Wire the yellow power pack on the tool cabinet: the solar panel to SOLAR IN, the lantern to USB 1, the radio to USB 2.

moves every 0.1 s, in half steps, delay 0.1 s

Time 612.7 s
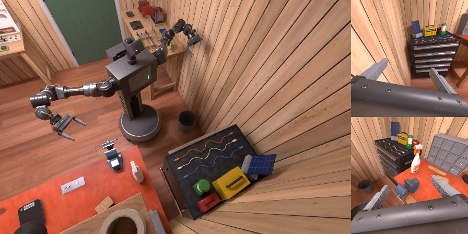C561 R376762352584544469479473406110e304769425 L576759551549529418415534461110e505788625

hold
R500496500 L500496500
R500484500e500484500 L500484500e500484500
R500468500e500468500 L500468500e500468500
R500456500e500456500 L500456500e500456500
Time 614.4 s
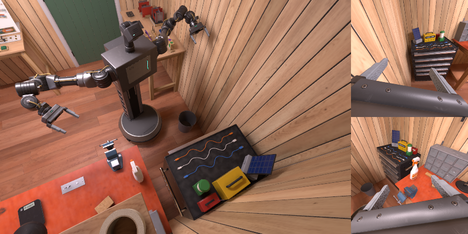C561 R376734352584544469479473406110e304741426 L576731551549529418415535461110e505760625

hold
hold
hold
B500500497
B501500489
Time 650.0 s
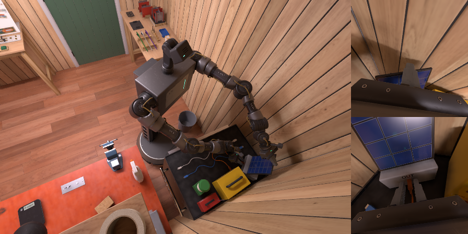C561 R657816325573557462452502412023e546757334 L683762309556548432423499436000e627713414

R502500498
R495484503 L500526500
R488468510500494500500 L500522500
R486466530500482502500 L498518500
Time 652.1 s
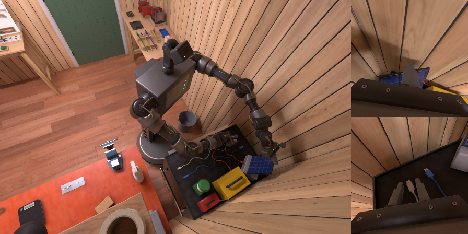C561 R650816371580558518522500402032e543756327 L682758311553554435423500436000e626709415

R498500500
R496498499 L498500500
R494496501
hold
hold
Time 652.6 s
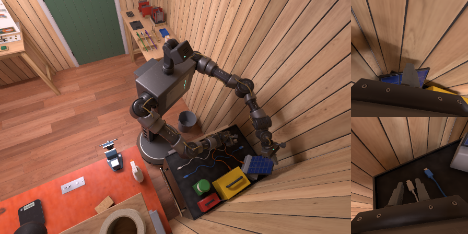C561 R650815371580558518521500402032e543755327 L682758310553554435423500436000e626709415

hold
R505512503500496500500
R509526506500494500500
R511536506500494500500
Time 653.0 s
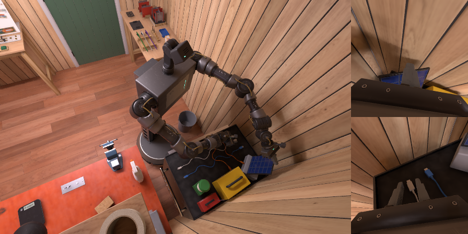C561 R650816371580558518522500403032e543756327 L682758310553554435423500436000e626709415

R509534504500496500500
R505526503
R502514500
R500504500
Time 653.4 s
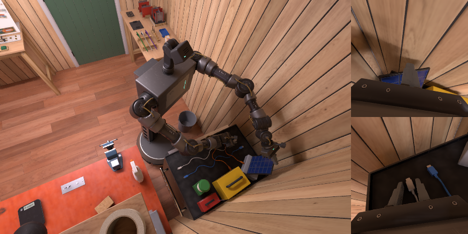C561 R652823372579558521525500403032e544758332 L682758310553554435423500436000e626709415

hold
hold
R500504500500498500468
hold
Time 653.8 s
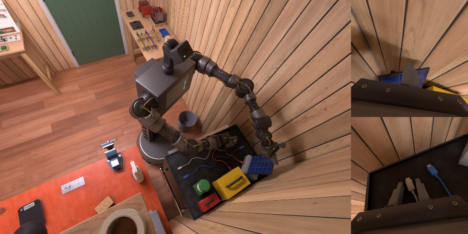C561 R652823372579558521525500403032e544759333 L682758310553554435423500436000e626709415

hold
hold
hold
hold
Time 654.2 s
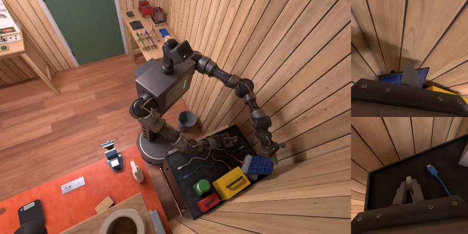C561 R652823372579557521526500403016e544759332 L682758310553554435423500436000e626709415

R500500500500502502500
R496480499500506500500
R491456496500510500500
R482436488500520500500
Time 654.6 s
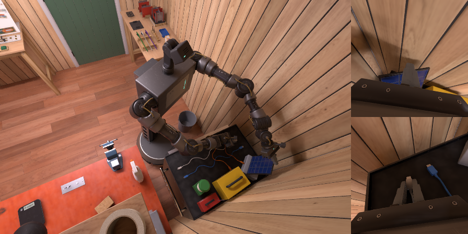C561 R652822372579558520524500403016e544758331 L682758311553554435423500436000e626709415

R469428480500530500500
R463432470500536500500
R461440462500538500500
R461460451500538500500
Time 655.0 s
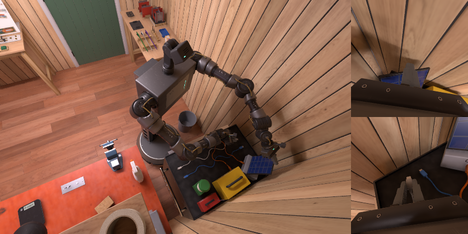C561 R646808368582558505506500400016e541755323 L682758310553554435423500436000e626709415

R459474439500538500500
R458494426500538500500
R455506418500538500500
R450516413500538502500
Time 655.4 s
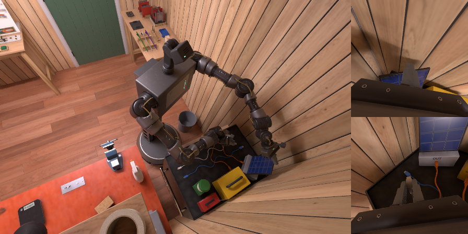C561 R638802356580557483479500402016e535756317 L682758311553554435423500436000e626709415

R447520410500538502500
R444520411500538500500
R440518411500538500500
R435514416498538500500
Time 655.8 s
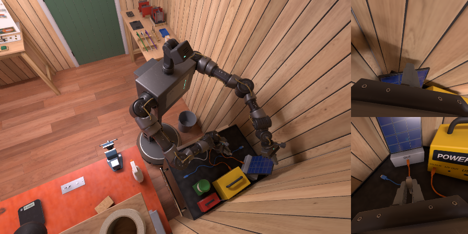C561 R627806337572558462453500412016e527760312 L682758310553554435423500436000e626709415

R431514417498538500500
R432514421500538500500
R441518427500538500500
R456526434498536500500
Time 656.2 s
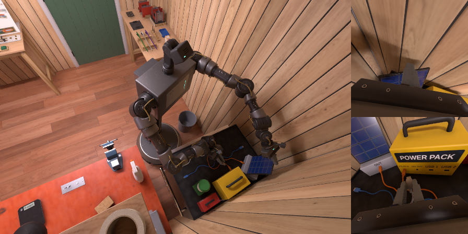C561 R613809320560558444431501427016e518764307 L682758310553554435423500436000e626709415

R475530444498534500500
R490530459500526502500
R501524476500518502500
R502514488500508500500
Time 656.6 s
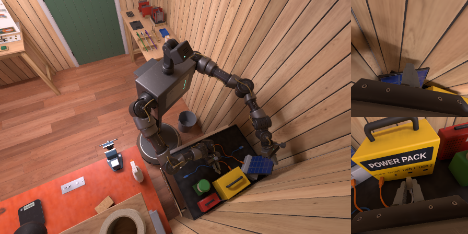C561 R607814308545558432416500445016e517767308 L682758310553554435423500436000e626709415

hold
hold
hold
hold
